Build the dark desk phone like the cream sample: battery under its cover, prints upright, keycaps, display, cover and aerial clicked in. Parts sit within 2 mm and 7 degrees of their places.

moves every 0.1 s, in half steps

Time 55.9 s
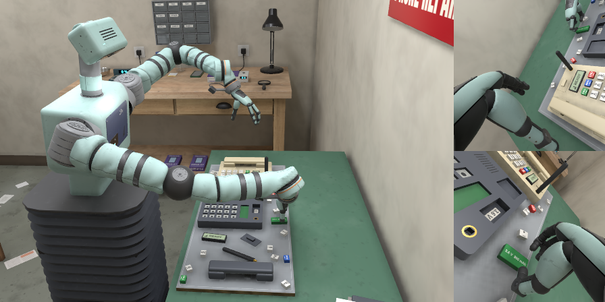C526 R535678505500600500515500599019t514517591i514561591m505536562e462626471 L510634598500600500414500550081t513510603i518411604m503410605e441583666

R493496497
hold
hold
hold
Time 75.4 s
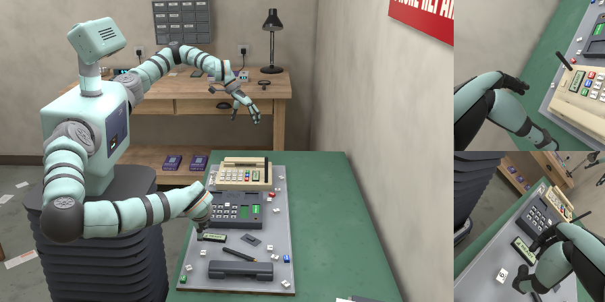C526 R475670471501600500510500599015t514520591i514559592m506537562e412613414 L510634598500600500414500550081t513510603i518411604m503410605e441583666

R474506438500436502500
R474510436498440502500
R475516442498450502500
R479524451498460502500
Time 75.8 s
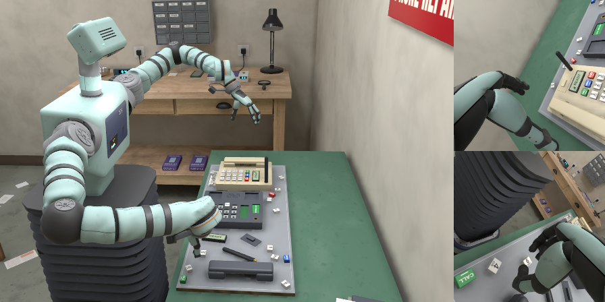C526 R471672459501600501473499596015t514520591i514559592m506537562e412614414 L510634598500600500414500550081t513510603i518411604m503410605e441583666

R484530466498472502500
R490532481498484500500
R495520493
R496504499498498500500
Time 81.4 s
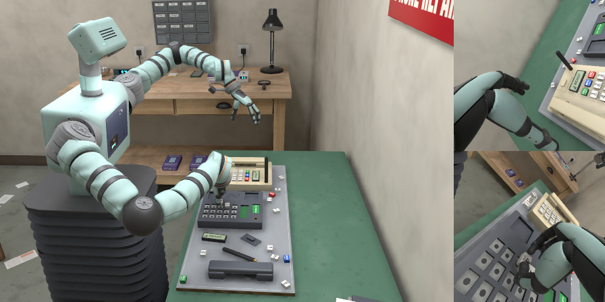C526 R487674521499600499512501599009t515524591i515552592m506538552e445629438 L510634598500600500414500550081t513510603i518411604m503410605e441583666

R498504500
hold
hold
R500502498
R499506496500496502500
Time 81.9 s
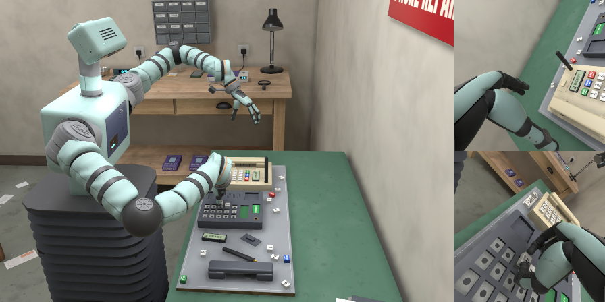C526 R487675521500600500512500599009t515524591i515552592m506538552e444630438 L510634598500600500414500550081t513510603i518411604m503410605e441583666

R499504496
R500502498
hold
R498500498
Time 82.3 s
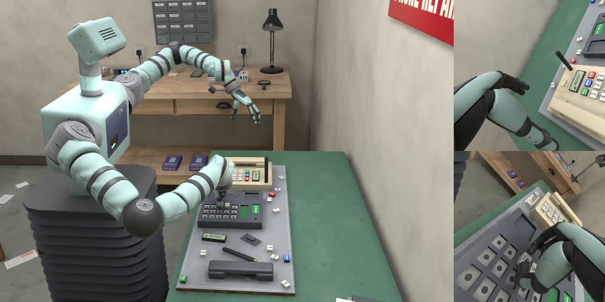C526 R487676520499600500510500600009t515524591i515552592m506538552e444630439 L510634598500600500414500550081t513510603i518411604m503410605e441583666

R498502498
hold
R498500498
hold
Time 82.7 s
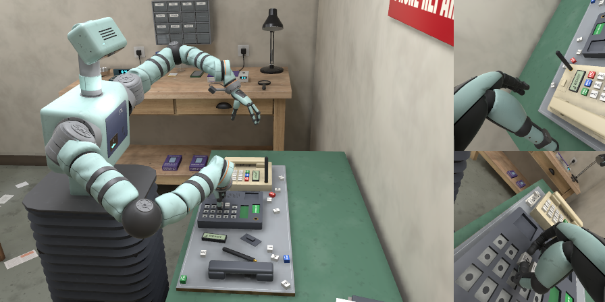C526 R487677520499600500510500600008t515524591i515552592m506538552e444631439 L510634598500600500414500550081t513510603i518411604m503410605e441583666

hold
hold
R498502498t500510496i502489495m500500501
R498506498t500515493i503485492
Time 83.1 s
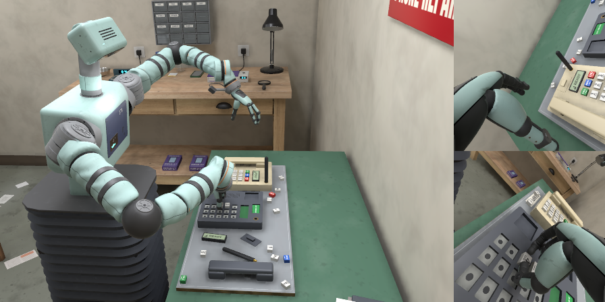C526 R487677520499600500510500600008t515524590i515552592m506538553e444631439 L509634598500600500414500550081t513510603i518411604m503410605e441583666

R498514498i503484491
R498520498
R498520498t502515493
R498514500
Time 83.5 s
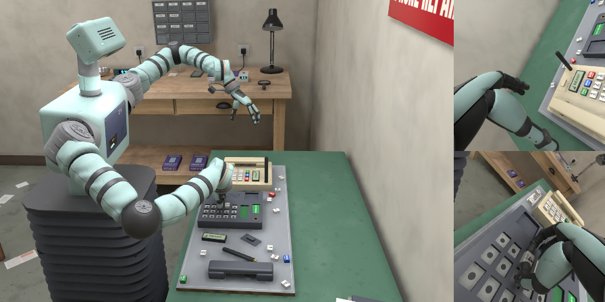C526 R487679520499600500510500599008t514524590i517552592m506538553e444632439 L509634598500600500414500550081t513510603i518411604m503410605e441583665

R498498500
R498484498
R498484498
R496490499
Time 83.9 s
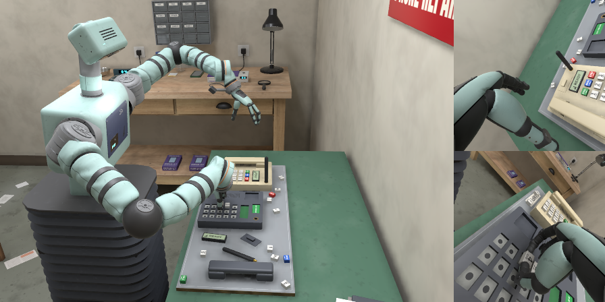C526 R487677520499600500510500600008t514524590i517552592m506538553e444631439 L510634598500600500414500550081t513510603i518411604m503410605e441583666

hold
hold
R498500500500502502500
R500504502500504502500
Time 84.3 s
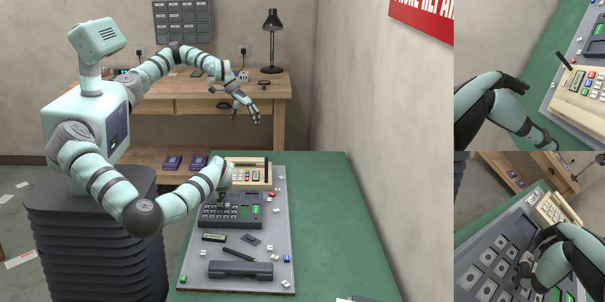C526 R487677520498600500511500599008t514524590i517552592m506538553e444631439 L510634598500600500414500550081t513510603i518411604m503410605e441583666

R498504502
R498502500
R498500498
hold
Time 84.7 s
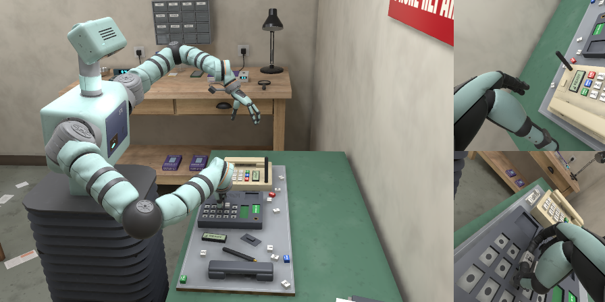C526 R487678521498600500512500599008t514524590i517552592m506538553e444631439 L509634598500600500414500550081t513510603i518411604m503410605e441583666

hold
R498498500
Rt501512494i500488493
Rt500504498i500496498
Rt500499500i501500500
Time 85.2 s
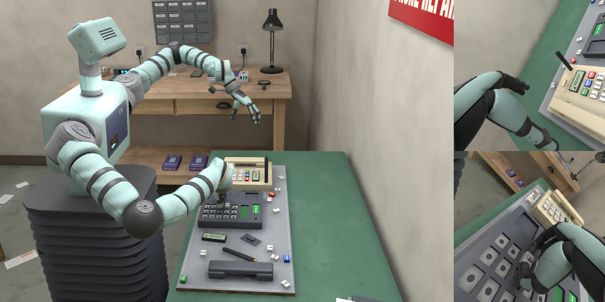C526 R487678521498600500512500599008t514524591i515552592m506538553e444632439 L509634598500600500414500550081t513510603i518411604m503410605e441583666

Rt500498500i502501500
Rt500497500i501502500
Rt500497500i500503500
Rt499497500i500503500
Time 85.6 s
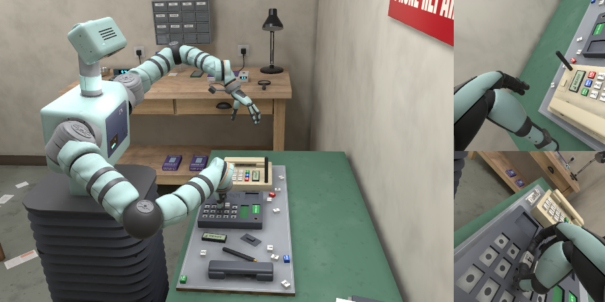C526 R487678521498600500512500599012t514522591i517554592m506538553e444632439 L510634598500600500414500550081t513510603i518411604m503410605e441583666

Rt500498500i500503500m500500501
R498496498t500501500i499502499m500499504
R498488498i498501499m500500505
R498478500m500500505
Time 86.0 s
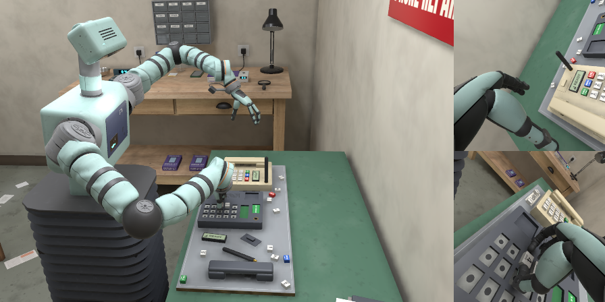C526 R487677521498600500512500599014t514521591i516557592m506537556e444631439 L510634598500600500414500550081t513510603i518411604m503410605e441583666

R506468499m500500505
R512466498i499500500
R508476499m500499503
hold
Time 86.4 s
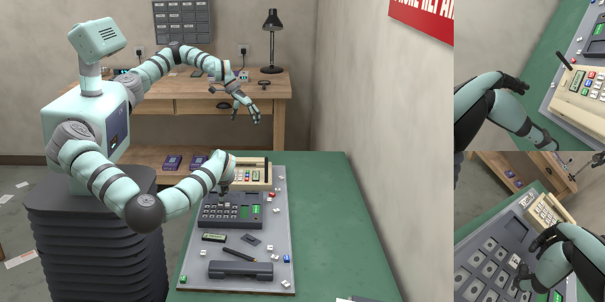C526 R489672521498600500512500599013t514522591i514557592m506537561e446628439 L510634598500600500414500550081t513510603i518411604m503410605e441583666

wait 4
R498498498
hold
hold
R496502499t500503500i500497500
R494506499t501505500i501495500
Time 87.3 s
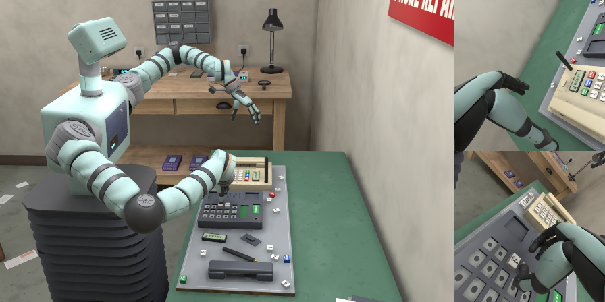C526 R489672520498600500512500599013t514522591i514557592m506537562e446628439 L510634598500600500414500550081t513510603i518411604m503410605e441583666

R494508499
R494508499i501495500
R494508499i500495500
R492506501t500501500i500495500
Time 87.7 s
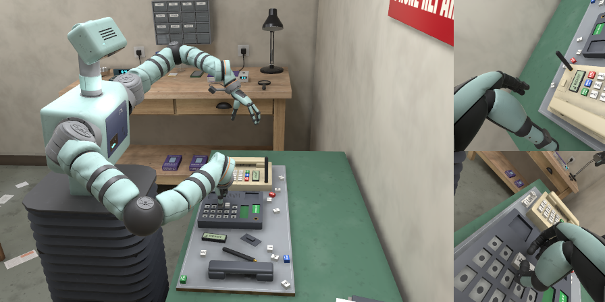C526 R488674520498600500512500599005t515527591i515551592m506537562e445629439 L510634598500600500414500550081t513510603i518411604m503410605e441583666

R494506501t500502500i501495500
R498508498t500502500i501495500
R498510498t500503500i501495500
R498512500t500504500i500496500
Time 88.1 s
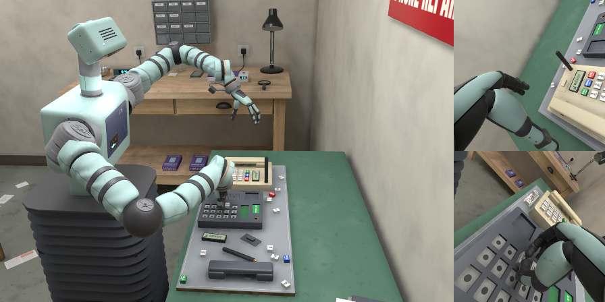C526 R487677521498600500512500599000t515529591i516545592m506537562e445631439 L510634598500600500414500550081t513510603i518411604m503410605e441583666

R498516498t500504500
R498520498t500503501
R497520496t500502501
R500516498
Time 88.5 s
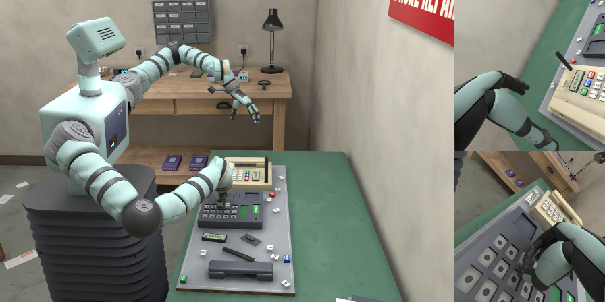C526 R487677521498600500512500599000t515532589i516541590m506537562e444631439 L509634598500600500414500550081t513510603i518411604m503410605e441583665

R500502498
R500486498t500502502
R504472497t500503501
R506462499t500501500
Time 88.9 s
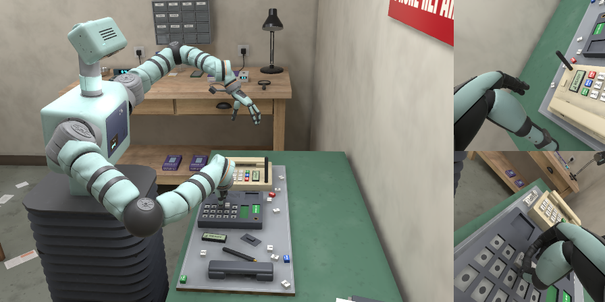C526 R488675520498600500512500599000t514533591i516543592m506537562e445629439 L510634598500600500414500550081t513510603i518411604m503410605e441583665

R504472499t501506496i501494496m500500499
Rt502511493i503488492m500500497
R498496498t503515490i504485489
Ri503487490m500500497
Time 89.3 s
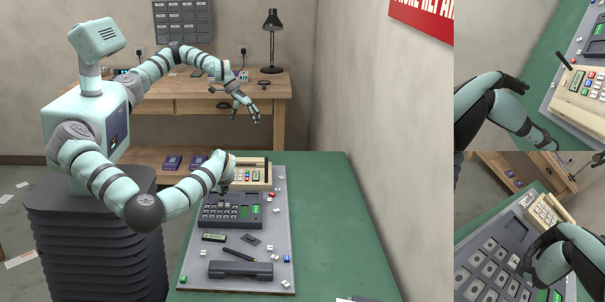C526 R489672520498600500512500599000t515534590i516542591m506537560e446628439 L509634598500600500414500550081t513510603i518411604m503410605e441583666

R497496496
R494484487t502508494i502494494
R488474470t500495499i499508499m499500502
R482476444t499486501i498517501m500499503
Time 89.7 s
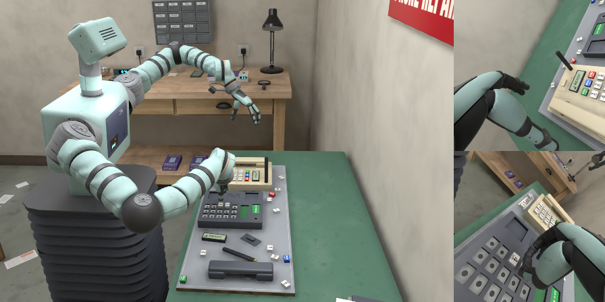C526 R488669517498600500512500599000t515534589i516543590m506537558e444626436 L510634598500600500414500550081t513510603i518411604m503410605e441583666

R475484421t499484502i498517502
R470490406t499488502m500500502
R469494398500498500500t500495500m500501502
R469496396
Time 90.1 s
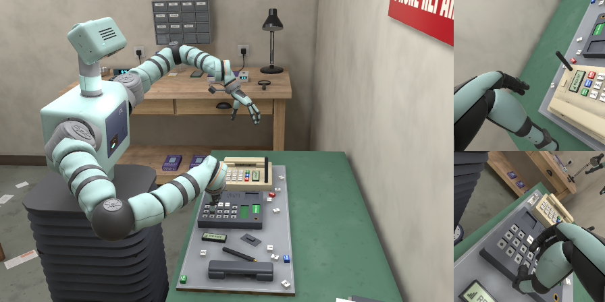C526 R482667498499600500511500599016t514519591i514559592m505536562e431621423 L509634598500600500414500550081t513510603i518411604m503410605e441583666

R469498396
R469498396500498500500
R469498396t500501500i500499500
R469500396
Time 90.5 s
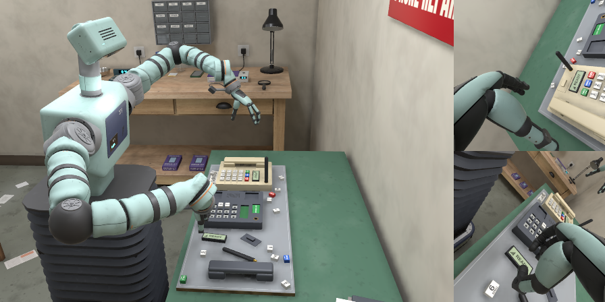C526 R475667475499600501510499599016t514519591i514559592m506537563e414614414 L509634598500600500414500550081t513510603i518411604m503410605e441583666

R469502396498498498500
R469508398
R470518406e460470491
R475528421500500500500
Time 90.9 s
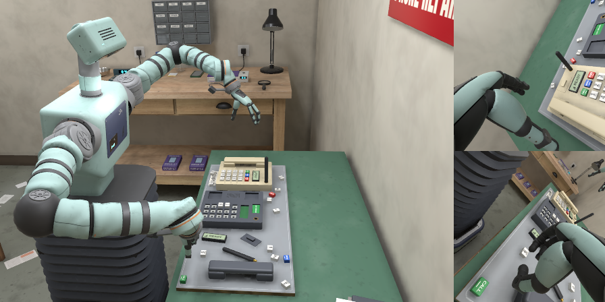C526 R469669452500600500509500600015t514520591i514559592m506537563e402606411 L509634598500600500414500550081t513510603i518411604m503410605e441583666

R481536440
R488538466
R493534485
R497520496
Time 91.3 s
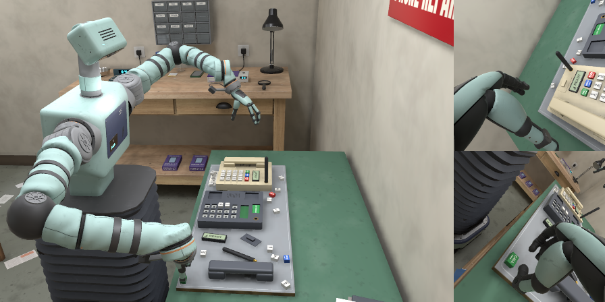C526 R466677444500600501509499600015t514520591i514559592m506537563e399608411 L510634598500600500414500550081t513510603i518411604m503410605e441583665

hold
hold
hold
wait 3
R498496502
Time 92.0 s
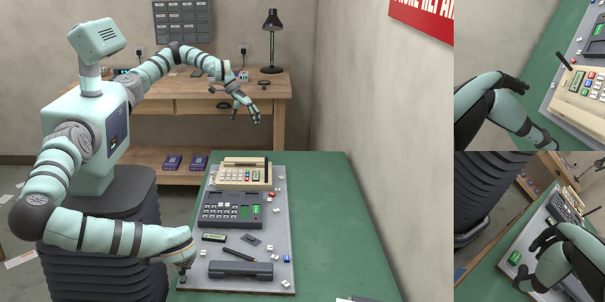C526 R466679443500600500509500600015t514520591i514559592m506537563e399609411 L510634598500600500414500550081t513510603i518411604m503410605e441583665

hold
hold
hold
R492504503
R489510506
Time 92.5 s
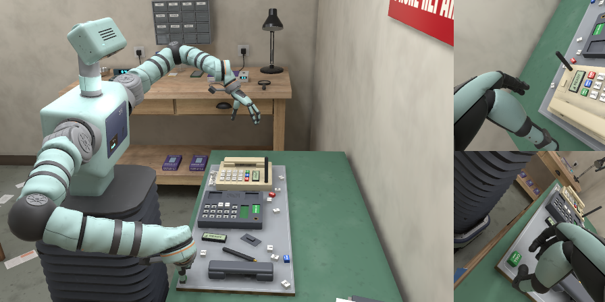C526 R466679444500600500509500600015t514520591i514559592m506537563e399609411 L510634598500600500414500550081t513510603i518411604m503410605e441583665

R489512506
R491512506500502500500
R492512503
R496510503
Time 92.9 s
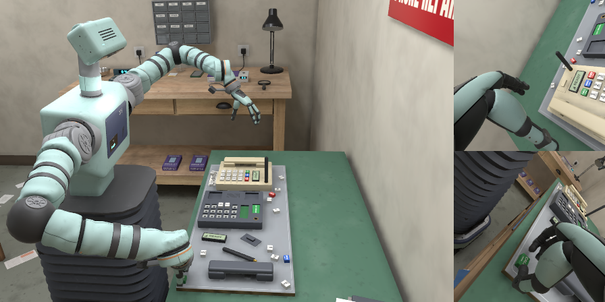C526 R464682445500600500510500599015t514520591i514559592m506537563e399610410 L509634598500600500414500550081t513510603i518411604m503410605e441583665

hold
R498500500
R498498500
hold
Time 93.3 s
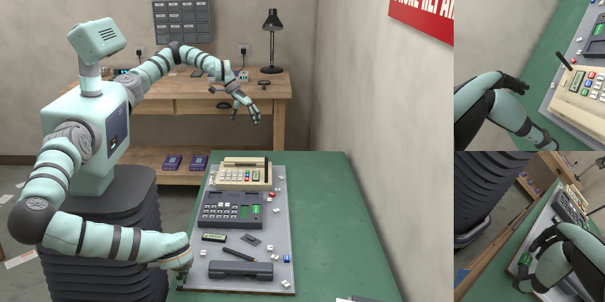C526 R464683445500600500510500599015t514520591i514559592m506537563e399611411 L510634598500600500414500550081t513510603i518411604m503410605e441583665

Rt500502500i500497500
Rt501504500i501494500
hold
Rt501504500i501494500
Rt500503500i500494500
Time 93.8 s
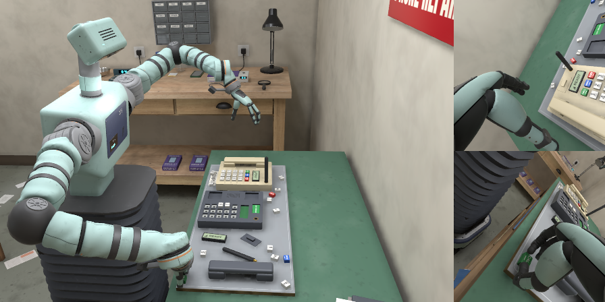C526 R464683445500600500510500599009t515524591i515553592m506537563e399611411 L510634598500600500414500550081t513510603i518411604m503410605e441583665

Rt500498499i500499499
Rt499500499i500497498m500500499
Rt500502498i501497497m500500497
hold
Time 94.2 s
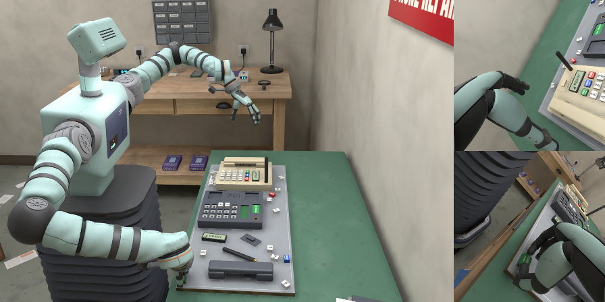C526 R464683445500600500510500599009t514523590i515551591m506537562e399611411 L509634598500600500414500550081t513510603i518411604m503410605e441583665

R498494500t500505498i501495498m500500497
R498490500i501494497m500500497
R498484502t500505498i501493497
R498480502i501492497m500500497
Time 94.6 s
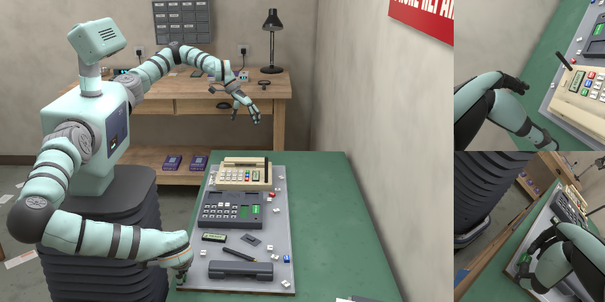C526 R464682445500600500510500599008t515524591i515552592m506537558e398610410 L510634598500600500414500550081t513510603i518411604m503410605e441583665

R498486500
hold
Rt500506497m500500498
hold
R498494502
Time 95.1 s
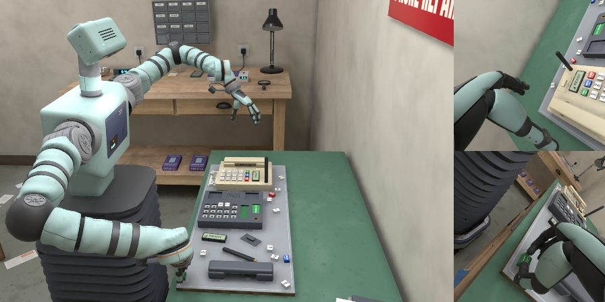C526 R464680445500600500510500599008t515524591i515552592m506537555e398609410 L510634598500600500414500550081t513510603i518411604m503410605e441583665

R501476508m500501498
R506458521
R517454548
R532460571
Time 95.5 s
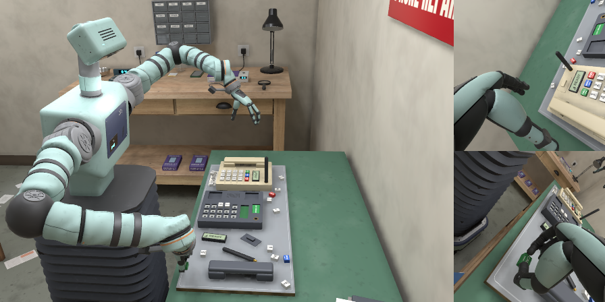C526 R466674450500600500510500599009t515524591i515552592m506538553e400607411 L509634598500600500414500550081t513510603i518411604m503410605e441583665

R539472588
R543482598500500502500
R544490604
R544494604
